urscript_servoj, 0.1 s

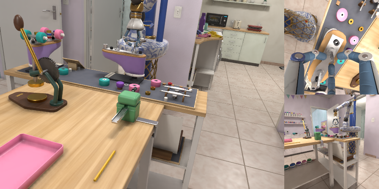R joints -75 38 -74 117 47 58 -18, 444 135 998, 5 4 -100, 100 -6 5, 30, tips 0 -22 132, 20 12 133, -20 11 133. Torso joints 571. Base. Camera 1644 563 1246, -88 -26 -39, -32 94 10
servoj([-1.3140, 0.6589, -1.2837, 2.0335, 0.8160, 1.0073, -0.3219])
rq_move(202)
set_thumb([0.000, -0.022, 0.132])
set_index([0.020, 0.012, 0.133])
set_middle([-0.020, 0.011, 0.133])
set_torso([0.571])
set_base([0.000, 0.000, 0.0000])

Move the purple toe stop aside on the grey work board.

servoj([-1.3410, 0.6341, -1.3221, 2.0064, 0.7715, 1.0485, -0.2853])
rq_move(201)
set_thumb([0.000, -0.023, 0.132])
set_middle([-0.019, 0.011, 0.133])
